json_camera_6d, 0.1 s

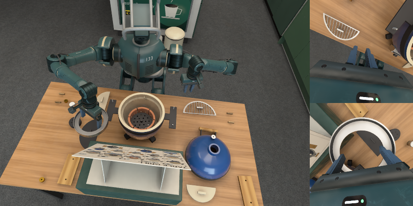R -325 90 991, -17 69 70, -81 -51 30, 103. L 190 -75 1119, -6 57 82, -99 10 -14, 24. Base. Camera 1879, 5 -55 -83
{"right": {"position": [-0.325, 0.090, 0.991], "rotation": [-0.562, 0.518, -0.645, -0.809, -0.505, 0.300], "gripper": 0.103}, "left": {"position": [0.190, -0.075, 1.119], "rotation": [0.157, 0.819, -0.552, -0.986, 0.096, -0.138], "gripper": 0.024}, "base": [0.000, 0.000, 0.000]}

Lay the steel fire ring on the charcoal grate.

{"right": {"position": [-0.274, 0.072, 0.995], "rotation": [-0.560, 0.520, -0.645, -0.812, -0.501, 0.300], "gripper": 0.107}, "left": {"position": [0.191, -0.075, 1.119], "rotation": [0.157, 0.819, -0.552, -0.986, 0.095, -0.139], "gripper": 0.024}, "base": [0.000, 0.000, 0.000]}
